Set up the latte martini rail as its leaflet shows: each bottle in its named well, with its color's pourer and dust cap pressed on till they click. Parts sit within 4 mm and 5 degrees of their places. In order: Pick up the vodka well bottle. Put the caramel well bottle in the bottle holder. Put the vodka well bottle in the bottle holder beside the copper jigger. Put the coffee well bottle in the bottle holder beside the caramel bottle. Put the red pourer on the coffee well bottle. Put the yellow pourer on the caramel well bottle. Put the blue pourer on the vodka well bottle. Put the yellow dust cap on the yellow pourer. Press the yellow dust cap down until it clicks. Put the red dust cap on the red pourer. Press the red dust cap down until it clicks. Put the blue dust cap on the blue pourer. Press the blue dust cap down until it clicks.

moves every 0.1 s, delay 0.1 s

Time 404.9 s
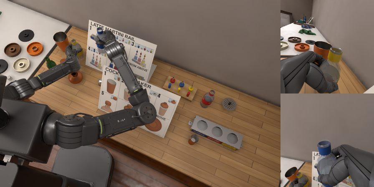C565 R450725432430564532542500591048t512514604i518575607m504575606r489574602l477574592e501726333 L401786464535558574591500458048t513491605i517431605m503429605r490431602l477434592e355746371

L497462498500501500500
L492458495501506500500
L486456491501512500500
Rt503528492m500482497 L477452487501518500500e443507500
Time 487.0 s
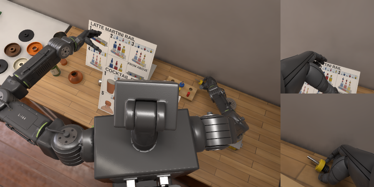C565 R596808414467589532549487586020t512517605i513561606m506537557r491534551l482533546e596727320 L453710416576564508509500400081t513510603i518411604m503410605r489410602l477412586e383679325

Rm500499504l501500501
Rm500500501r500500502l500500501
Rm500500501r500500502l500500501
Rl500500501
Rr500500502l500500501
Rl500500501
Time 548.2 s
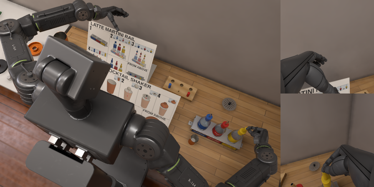C565 R624751325464569562587501550000t513535605i514545606m506537562r492534555l482533550e556709250 L478710446570564469459500409081t513510603i518411604m503410605r489410602l477412586e372679401

R499510499t500506498i501495498
R498509499t499508497i501492497m500500497l500500498
Rt499514494i502486494m500500497r500500498l500500498
Rt500519492i503481491r500500498
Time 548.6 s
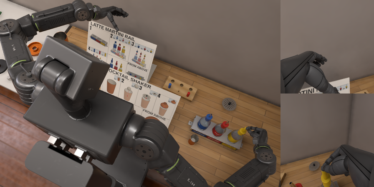C565 R624753325464569563587500550000t515537605i515545606m506537559r492534553l482533548e556710251 L477710445570564469459501409081t513510603i518411604m503410605r489410602l477412586e372679401

Rm500500497r500500498l500500498
Rr500500498
Rm500500498r500500498l501501498
Rm500500498r500500498
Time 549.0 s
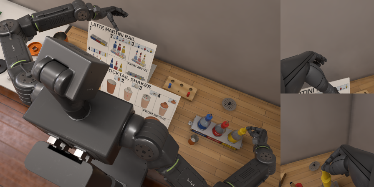C565 R624753325464569563587500550000t515537604i514544605m506537555r492534550l482533546e556710252 L477710446570564469459501409081t513510603i518411604m503410605r489410602l477412586e372679401

Rr500501498l500501498
R499506498t500518492i503483492
R500496498t499510495i502490495m500500501r500500501l500500501
R501486496500500500500t498494499i500504499m500500505r500500503
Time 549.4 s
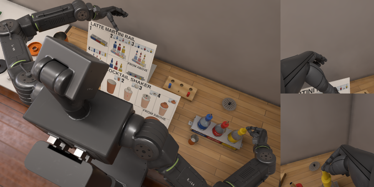C565 R624753325464569563587500550000t515537605i514544605m506537554r492535548l482535544e556710252 L477710446570564469459501409081t513510603i518411604m503410605r489410602l477412586e372680401

R506479487t497485500i498514500m500499507r500499503l500499504
R509476480t498483500i498514500m500498505r500499506
R499480491500499499500t499487501m500499503e501488491
R484485511499499499500m500500502l500500501
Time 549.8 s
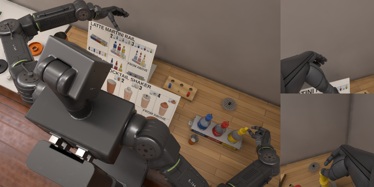C565 R626748323464569563587500549006t513526604i513554605m506536560r492534552l482534547e556708249 L478710446570564469459500409081t513510603i518411604m503410605r489410602l477412586e372680401

R470491534498499498500l500500501
R460496548497499498500l500500501
R455498555497499498500l501499502
R453499557497498498500
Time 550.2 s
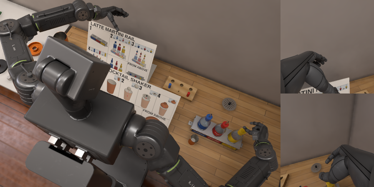C565 R620745329465571561587500550015t512520605i512559605m506536562r492533555l482534548e556705246 L478710445570564469459501409081t513510603i518411604m503410605r489410602l477412586e372679401

R452499557498498498500
R452500557498498498500
R452501557498498498500
R453503557497498498500
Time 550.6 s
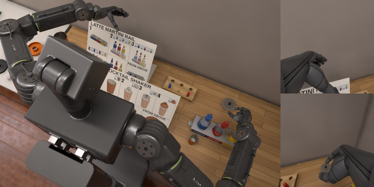C565 R606745347466574558586500551015t512520605i512559605m506536562r492533555l482533550e560700247 L478710446570564469459500409081t513510603i518411604m503410605r489410602l477412586e372679401

R454507556497499498500
R456513555496499498500
R458523552496499497500
R461533549495498496500
